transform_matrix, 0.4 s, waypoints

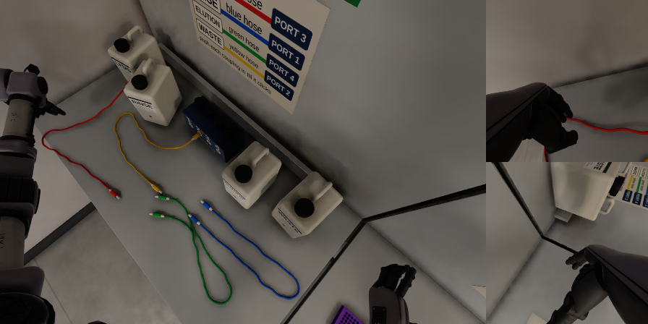R 240 -369 1029, 42 -85 -33, 88 47 -9, 96, tips 15 -12 123, 26 105 124, 5 106 125, -16 106 122, -40 102 103. L 445 766 972, 14 -25 -96, -11 -96 24, 23, tips 15 -28 124, 22 -66 125, 5 -66 125, -11 -40 66, -27 -37 59. Base. Head 18 68. Camera 215 18 1615, 36 12 -93, 31 -95 0
right matrix: -0.235 0.878 0.416 0.240 0.253 0.469 -0.846 -0.369 -0.938 -0.093 -0.333 1.029; gripper: 0.096; thumb: 0.015 -0.012 0.123; index: 0.026 0.105 0.124; middle: 0.005 0.106 0.125; ring: -0.016 0.106 0.122; little: -0.040 0.102 0.103
left matrix: 0.984 -0.109 0.141 0.445 -0.070 -0.964 -0.255 0.766 0.164 0.241 -0.957 0.972; gripper: 0.023; thumb: 0.015 -0.028 0.124; index: 0.022 -0.066 0.125; middle: 0.005 -0.066 0.125; ring: -0.011 -0.040 0.066; little: -0.027 -0.037 0.059
base: 0.000 0.000 0.000
head: 0.316 1.185

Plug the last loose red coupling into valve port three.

right matrix: -0.235 0.878 0.418 0.238 0.253 0.470 -0.846 -0.370 -0.939 -0.094 -0.332 1.029
left matrix: 0.984 -0.109 0.140 0.444 -0.070 -0.964 -0.255 0.766 0.162 0.241 -0.957 0.971; gripper: 0.024; thumb: 0.015 -0.027 0.124; little: -0.027 -0.037 0.060
base: -0.094 0.013 0.127
